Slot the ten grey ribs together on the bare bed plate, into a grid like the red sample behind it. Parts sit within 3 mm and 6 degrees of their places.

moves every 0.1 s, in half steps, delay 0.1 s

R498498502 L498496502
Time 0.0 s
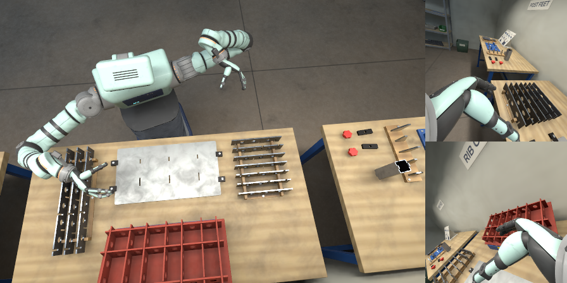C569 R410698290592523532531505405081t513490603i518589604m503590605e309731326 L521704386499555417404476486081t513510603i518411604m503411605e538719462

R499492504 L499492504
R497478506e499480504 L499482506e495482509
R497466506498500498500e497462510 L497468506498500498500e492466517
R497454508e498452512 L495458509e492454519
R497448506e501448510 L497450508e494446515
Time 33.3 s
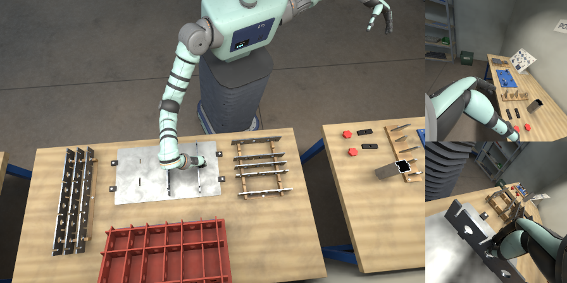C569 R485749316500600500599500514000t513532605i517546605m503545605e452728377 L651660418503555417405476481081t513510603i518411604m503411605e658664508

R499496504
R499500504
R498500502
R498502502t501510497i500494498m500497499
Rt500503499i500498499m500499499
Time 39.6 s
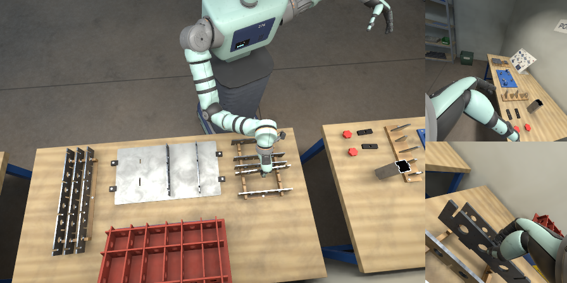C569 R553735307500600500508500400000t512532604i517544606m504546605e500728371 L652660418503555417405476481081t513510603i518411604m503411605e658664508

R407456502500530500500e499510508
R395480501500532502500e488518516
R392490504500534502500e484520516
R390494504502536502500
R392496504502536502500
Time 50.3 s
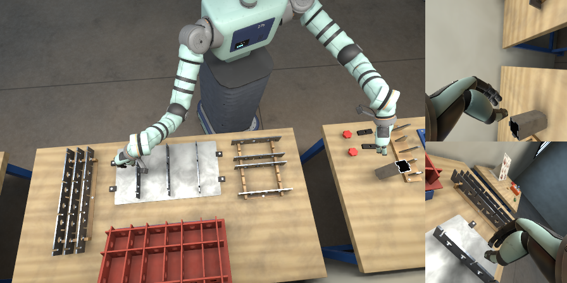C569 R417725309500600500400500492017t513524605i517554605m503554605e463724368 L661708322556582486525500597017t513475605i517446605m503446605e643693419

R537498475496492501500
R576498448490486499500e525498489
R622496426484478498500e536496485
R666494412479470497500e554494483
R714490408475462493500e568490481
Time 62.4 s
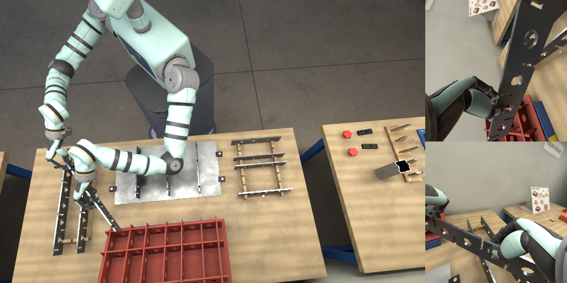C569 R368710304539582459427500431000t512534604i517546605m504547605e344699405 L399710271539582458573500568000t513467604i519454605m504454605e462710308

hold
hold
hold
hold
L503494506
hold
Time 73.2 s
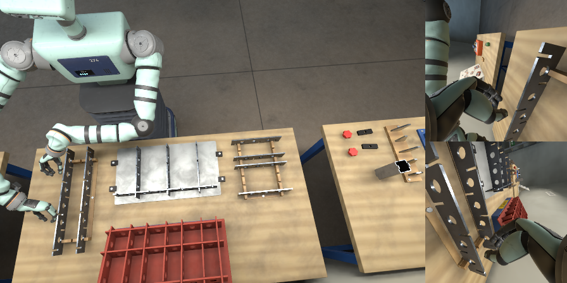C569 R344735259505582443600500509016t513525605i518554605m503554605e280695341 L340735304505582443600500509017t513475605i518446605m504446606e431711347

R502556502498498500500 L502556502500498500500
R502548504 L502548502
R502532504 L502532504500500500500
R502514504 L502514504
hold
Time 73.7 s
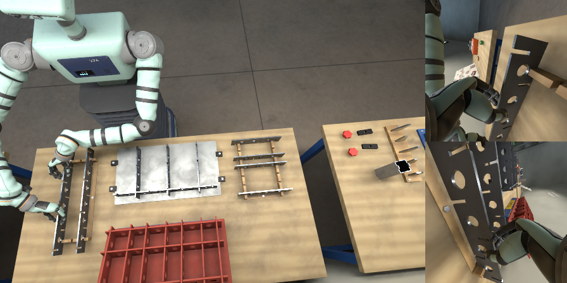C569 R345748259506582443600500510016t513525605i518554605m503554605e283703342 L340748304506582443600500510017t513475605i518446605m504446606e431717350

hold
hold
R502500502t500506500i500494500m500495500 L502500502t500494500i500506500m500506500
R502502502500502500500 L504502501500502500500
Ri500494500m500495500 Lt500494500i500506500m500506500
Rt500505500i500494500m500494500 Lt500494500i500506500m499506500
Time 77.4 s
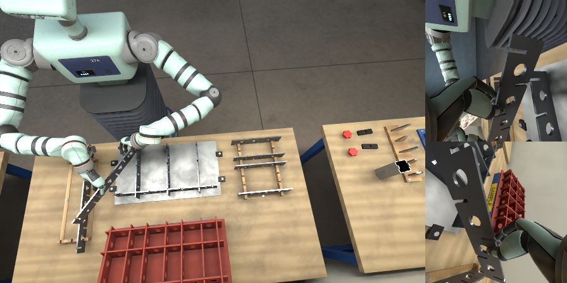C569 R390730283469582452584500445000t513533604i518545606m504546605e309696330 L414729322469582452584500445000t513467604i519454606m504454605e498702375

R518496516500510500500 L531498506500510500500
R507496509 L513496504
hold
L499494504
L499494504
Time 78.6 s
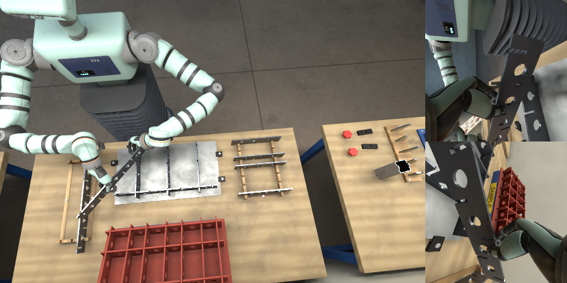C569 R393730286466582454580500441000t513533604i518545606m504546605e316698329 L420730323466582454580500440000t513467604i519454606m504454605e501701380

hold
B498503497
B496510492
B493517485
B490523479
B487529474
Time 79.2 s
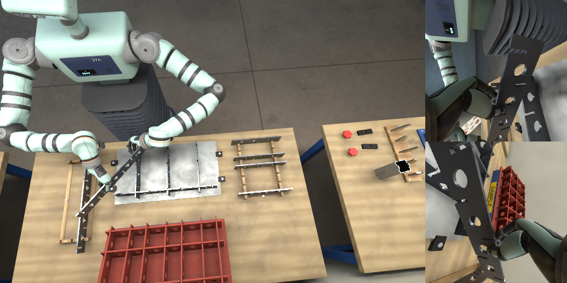C569 R393730287466582455579500439000t513533604i518545606m504546605e317698333 L420730323465582455579500439000t513467604i519454606m504454605e504701379

B485536468
B483542463
B481546459
B480551455
B478556451
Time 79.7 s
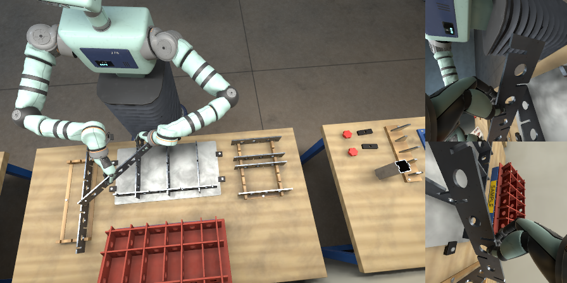C569 R396730297459582460570500429000t513533604i518545606m504546605e326698352 L428730329459582460570500429000t513467604i519454606m504454605e517701373

B476559448
B476561445
Lt501486495m500504499 B476563444
B475565443
B474565442
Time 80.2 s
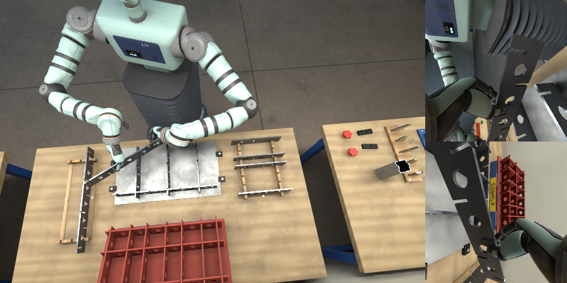C569 R402730311452582469554500416000t513533604i518545606m504546605e345698378 L440730336452582469554500416000t513467604i519454606m504454605e536701360

B474565443
B475564444
B476562445
B477559448
B478556451
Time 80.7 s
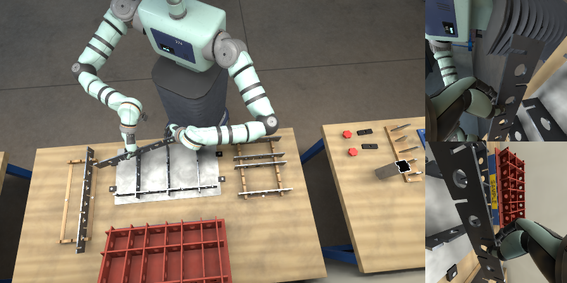C569 R412730323446582480535500406000t513533604i518545606m504546605e371698402 L455730339446582480534500406000t513467604i519454606m504454606e554701342

B479552454
Ri499490496m499496498 L499494504m500505498 B481547458
B483542462
B485537467
B487531473
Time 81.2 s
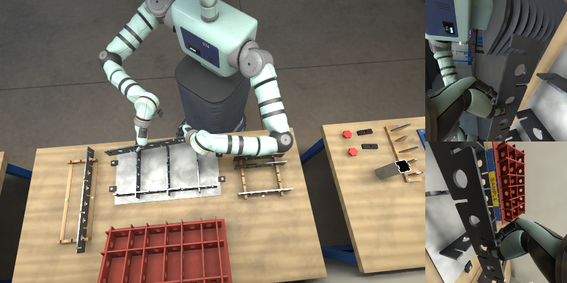C569 R422730332443582490518500402000t513533604i518545606m503546605e395698416 L467730340444582490518500402000t513467604i519454606m504454606e564701326

B490524479
B493517484
B495511490
hold
hold
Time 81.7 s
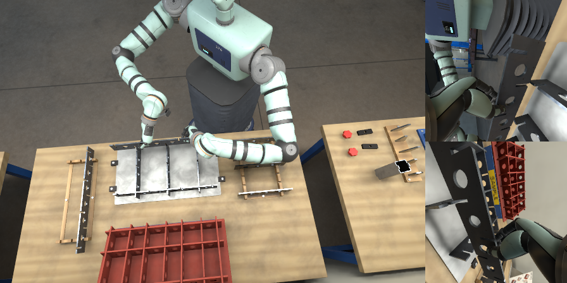C569 R426730334443582494510500401000t513533604i518545606m503546605e406698421 L472730339443582494510500401000t513467604i519455606m504454606e567701318

hold
hold
hold
Rt499514494
hold
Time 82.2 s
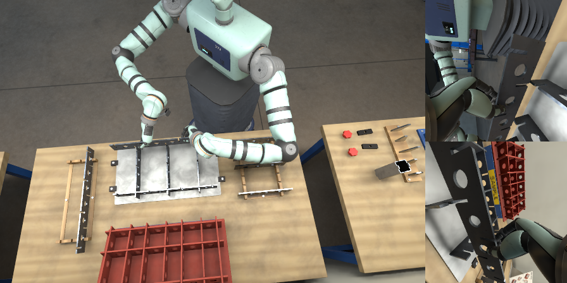C569 R426730335443582494510500401000t513533604i518545606m503546605e406698421 L471730340443582494510500401000t513467604i519455606m504454606e568701318

hold
hold
R496510501500502500500 L498510498500502500500
R494526499 L495524493
R496532501500502500500 L496530497500502498500
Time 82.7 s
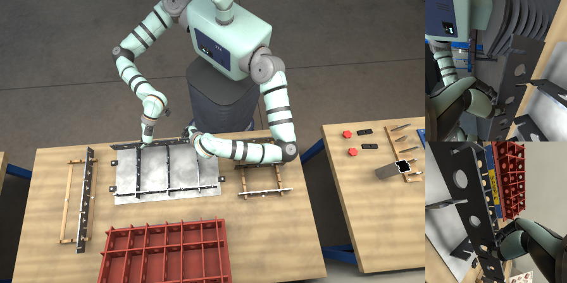C569 R426732334443582495510500400000t513533604i518545606m503546605e406698421 L471732339443582495509500400000t513467604i519455606m504454606e568702318

R500534502 L500532502
R501534504 L502534502
R501532504 L502534504
R501532504 L501530506
R501530504 L501528504
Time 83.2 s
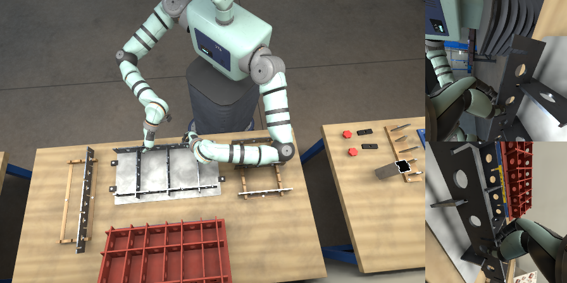C569 R425743334443582495509500400000t513533604i517545606m503546605e408704422 L470742338444582496508500400000t513467605i519455606m504454606e567708320

R501528504 L502528504
R501522504 L502524504
R501510504 L501512504
hold
hold
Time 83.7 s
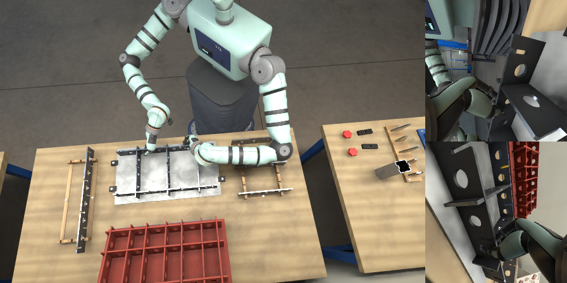C569 R425750334443582495509500400000t513533604i517545606m503546605e410707423 L470750338444582496508500400000t513467605i519455605m504454606e567712322

R501500504t500507497i500495498m500498499 L500500502t501493497i499505498m500503498
Rt501500500i500499500m500499500 Lt500499500i500499500m500500501
Rt500499500i500501500m500501500 Lt500501500m500499500
R499494504t500498500i500501500m500502500 L500494502t500501500i500498500m500498500
R499478504t500498500i500502500m500502500 L499478504t500502500i500498500m500498500
R496458502500498500500t500497500i500502500m500503500e490476497 L495456507500498500500t500503500i500497500m500497500
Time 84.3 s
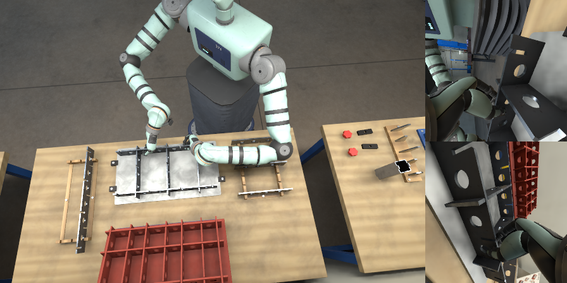C569 R425750334443582495509500400004t512531604i518547606m502548605e410708423 L471750338444582495508500400004t512469605i519453606m504453606e567712322

R487434506500492500500t500494500i500508499m500506500e476460503 L482436514500492500500t500508500i500493500m500493500
R475422507500486500500i500506499m501505500e466452515 L465426525500486500500m500494499
R457440510500476498500 L441442540500478500500t500504500
R443466511500468498500 L420466551500470502500
R437482510500466500500 L412482556500466502500t500499500i499500500
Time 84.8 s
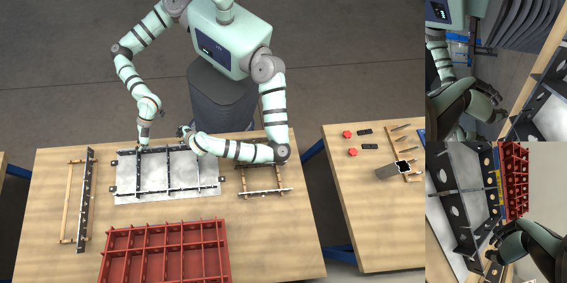C569 R420735335444582489520500402016t512525604i518554605m503554605e402698427 L463735343445583489519500402018t512477605i518446606m504446605e560706318

R437492510500466500500 L411490558498464502500m499500500
R439496512500464500500 L411494558498464502500
R441496512500464500500 L413496558500464502500e399524529
R441494510500464500500 L413496558500464502500e396526542
R439496510500466500500 L413494558498464502500e394522552
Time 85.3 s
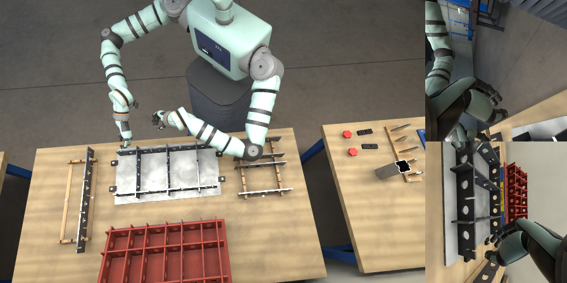C569 R402734337451582471552501414017t512525604i518554605m503554605e394691439 L438733357451582471551500414017t512476605i517446606m503446605e535710321

R439496510498466500500 L413496558498464500500
R439494510498466500500 L413496558498464500500
R443494509500466500500 L416496553498466502500
R451496508500468500500 L424496548498470502500
R464496505500476502500 L444496537498476502500
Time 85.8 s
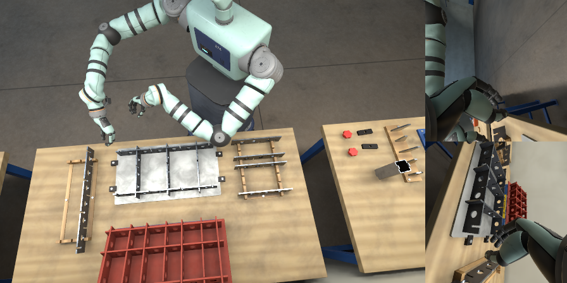C569 R385733339463582457576500435017t512525604i518554605m503554605e392690443 L413733372464582456577499436017t512476605i517446606m503446605e506712338

R480496503500486502500 L467496524498484502500
R494494501 L487498512
R502496502500498500500
hold
L502498500
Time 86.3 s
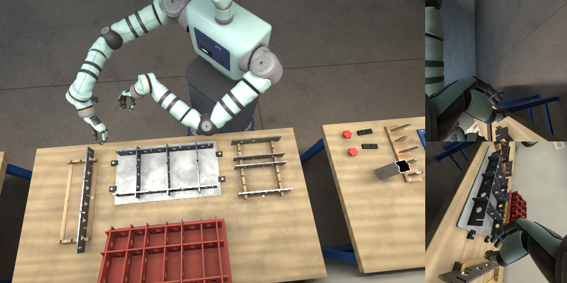C569 R379733339469582452584500446017t512525604i518554605m503554605e394692440 L404733378469582451584499446017t512476605i517446606m503446605e497711347

hold
L502496502
R504496499 L504494499
R506494497
hold
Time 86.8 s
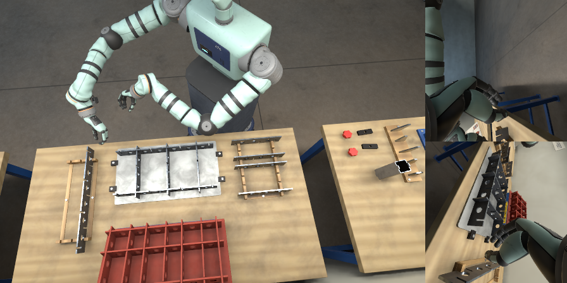C569 R379733339469582452584500446017t512525604i518554605m503554605e394692440 L404733378469582451584499446017t512476605i517446606m503446605e497711347

hold
R504498501
hold
B501498502
B505493508
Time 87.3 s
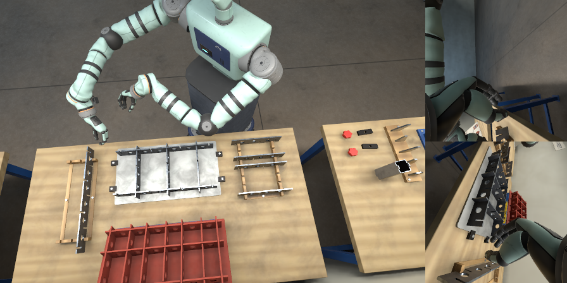C569 R380733339469582452584500446017t512525604i518554605m503554605e394692440 L404733377469582451584499446017t512476605i517446606m503446605e497711347

B510485516
B515477525
B520470533
B524464540
B528459546
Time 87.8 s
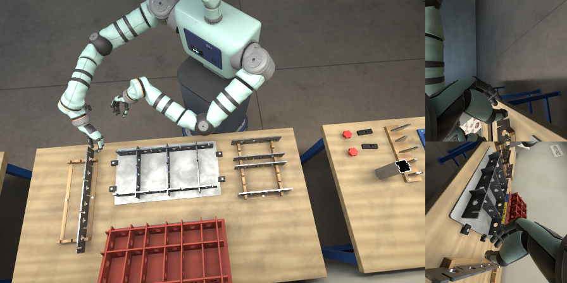C569 R376733328474582449589500454017t512525604i518554605m503554605e383692432 L396733369474582449589500454017t512476605i517446606m503446605e492711348

B532454552
B535450556
B537447559
B539446561
B539445562
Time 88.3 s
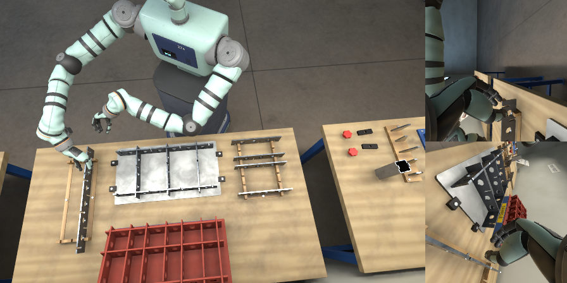C569 R369733306484582445596500471017t512525604i518554605m503554605e355692407 L382733350484582445596499471017t512476605i517446606m503446605e480711347

L504496499 B538446561
B537447559
B535450556
B533454552
B529459546
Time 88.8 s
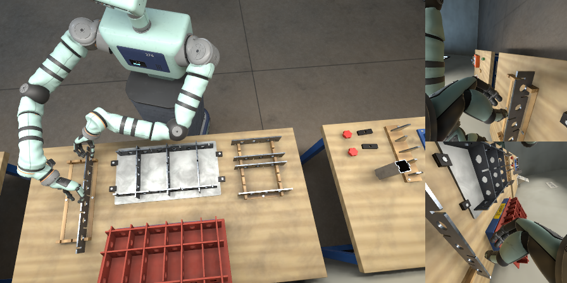C569 R368733275498582443600500496017t512525604i518554605m503554605e331692372 L369733320498582442600499496017t512476605i517446606m503446605e466711342

B524464540
B520471533
B515478525
B510485516
B505492508
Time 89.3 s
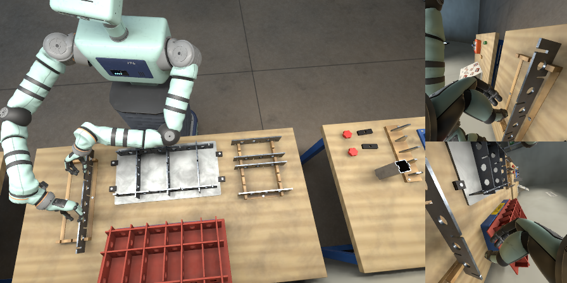C569 R370733258506582443600500509017t512525604i518554605m503554605e320692348 L366733304506582443600499509017t512476605i517446606m503446605e458711338

hold
hold
hold
hold
hold
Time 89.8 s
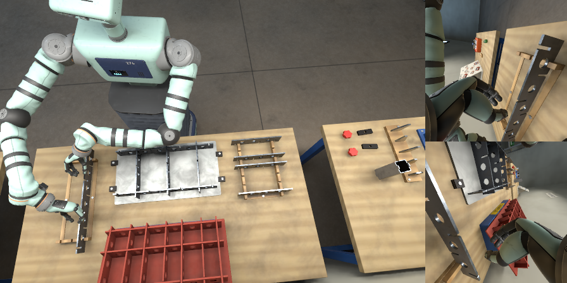C569 R371733258506582443599500510017t512525604i518554605m503554605e319692345 L366732303506582443600500510017t512476605i517446606m503446605e457711337

hold
hold
hold
hold
R495514509 L497514508
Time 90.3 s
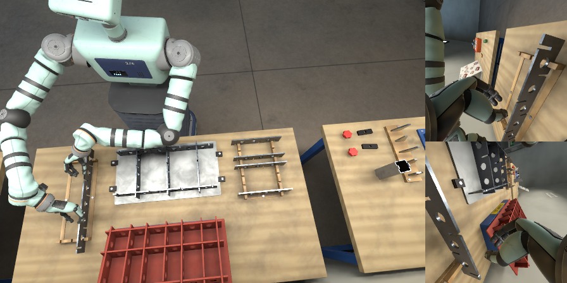C569 R371733258506582443599500510017t512525604i518554605m503554605e319692345 L366733303506582443600499510017t512476605i517446606m503446605e457711337

R490534513 L492534513
R488548516498502500500 L488550516500502502500
R488554516 L490558513
R493548511 L495548511
R499534506 L501534506
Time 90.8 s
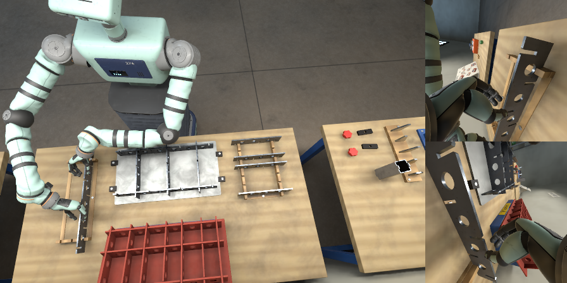C569 R368743260505582443600500509017t512525604i518554605m503554605e317698349 L363744306505582443600500509017t512476605i517446606m503446605e456716341

R502516504 L502518504
hold
L502496502
R500496502
hold
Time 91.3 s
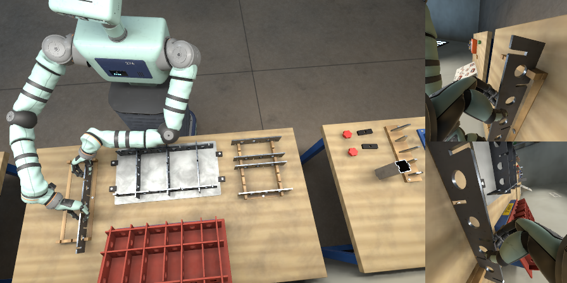C569 R367749261505582443600500509017t512525604i518554605m503554605e318701349 L363749306505582443600500509017t512476605i517446606m503446605e456718342

Rt501502500i500498500m500497500 Lt500496500i500504500m500503500
R502498502t501504500i500496500m500495500 L502498502t500494500i500506500m500505500
Rm500495500 L502500502t500494500i500506500m500505500
R500498502t500504500i500496500m500494499 Lt500494500i500506500m500505500
Rt500503500i500496500m500494499 Lt500494500i500506500m500505500
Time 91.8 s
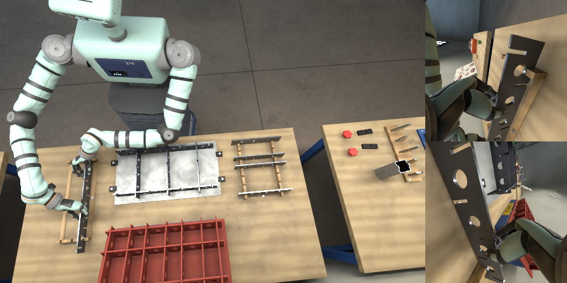C569 R367749261505582443600500509009t513528604i518551605m503549605e318701349 L363749306505582443600500509007t512470605i517452606m503450605e456718342

Rt500503500i500496500m500495500 Lt500494500m500505500
Rt500503500i500495500m500501500 Lt500498499i500503499m500502499
Rt500504500i500495500m500501500 Lt501493497i500507497m501502498
Rt500499500i500495500 Lt502488495i499510496m501504498
Rt500502499i500498499m500496499 Lt502484493i499512495m501505497
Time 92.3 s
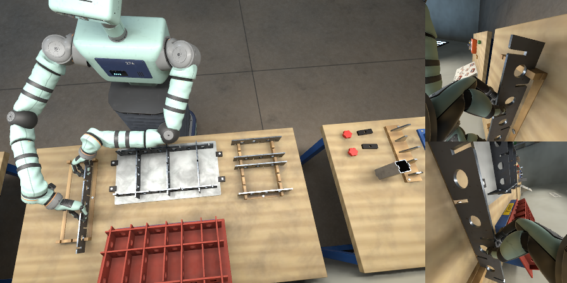C569 R367749261505582443600500509003t513531605i518546606m503547605e318702349 L363749306505582443600500509002t512468605i518454606m503453605e456718342

Rt501508497i499494497m500495498 Lt502485494m500505498
Rt501514495i499492496m500494498
Ri499491496
R502494504 L502494502
R502488504 L502488502
R502474502 L502474504
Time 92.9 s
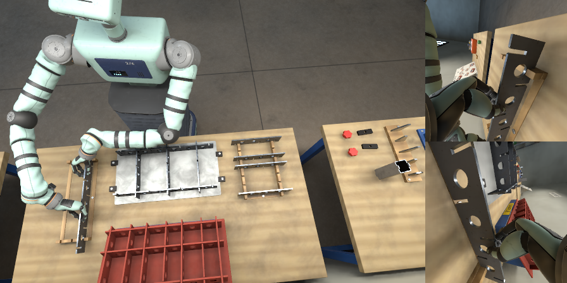C569 R367749260505582443600500509000t513532604i518545605m503545605e318702349 L363749306505582443600500509000t513467604i518454606m503454605e456718342

R504454503 L504454503500500500500
R505426505500502500500 L509428505500502500500
R507404505500508500500e485446492 L519406506500508500500
R516410502500518500500e489442491 L545412502500518500500
R528432500500528500500e497450490 L573434501500528500500
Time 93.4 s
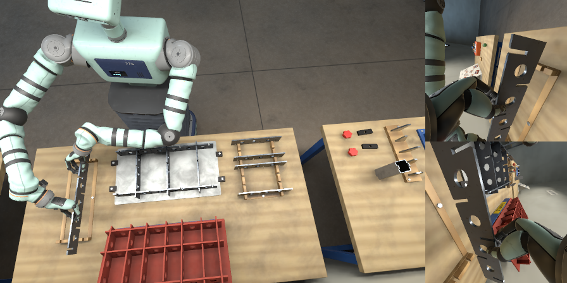C569 R367735260504582443600500506000t513532604i518545605m503545605e314693349 L365735306503582443600500506000t513467604i518454606m503454605e458713338

R532464500500534502500e503462490 L586464497500534500500
R533488502500536500500e509472489 L590490492500536500500
R529496504500536498500 L588500491500538498500
R527498507500536500500 L585500489500538498500
R530500510500536500500 L585500489502536500500
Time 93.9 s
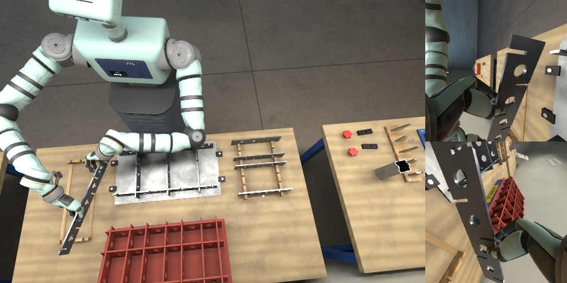C569 R375728260483582445596500472000t514532604i518545605m503545605e314682347 L388727304484582445596499471000t513467604i518454606m503454605e483709335

R532498510500536500500 L585500487502536500500
R534498510500538500500 L585502483500536500500
R532498512500538500500 L582502479500536500500
R532498514498538500500 L582500477500536500500
R534500516498536500500 L580500478500536500500
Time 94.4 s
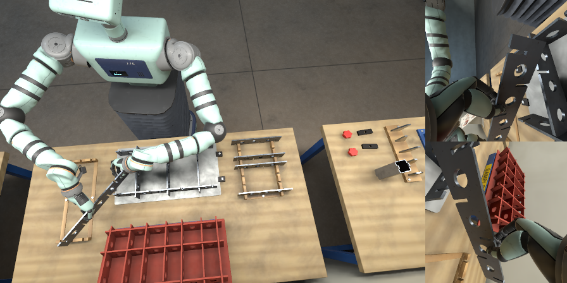C569 R383729262465582455580501440000t514532604i518545605m503545605e321683342 L410729299466582454580500440000t513467604i518454606m503454605e503706339

R534500516500534500500 L574500478500536500500
R532498516500532500500t499513495m501495497 L566500477500532500500
R524496513500526500500 L550500483500524498500
R515496510500516500500 L533498490500516498500
R507494507498508500500 L514496496
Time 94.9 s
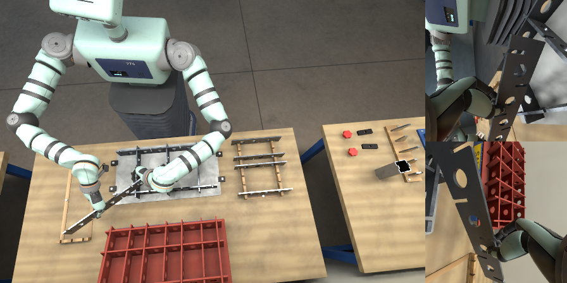C569 R391730265454582466560500420000t514532604i518545605m504545605e333685338 L427730293453581466559500419000t513467604i518454606m503454605e508703340

R501494506 L502494502
hold
hold
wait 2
R499496504
R497496504 L499496504
